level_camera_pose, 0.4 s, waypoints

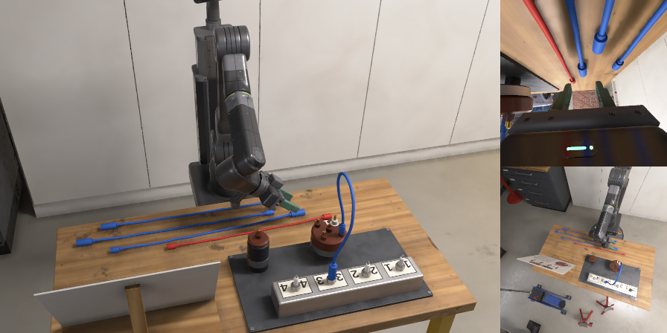R 122 986 1163, 73 64 22, -29 0 96, 46. Base. Camera 1043, 0 59 80, 100 0 0
R530746541573564522471500596046 B500500500

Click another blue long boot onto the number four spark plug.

R532751541573564523470500596029
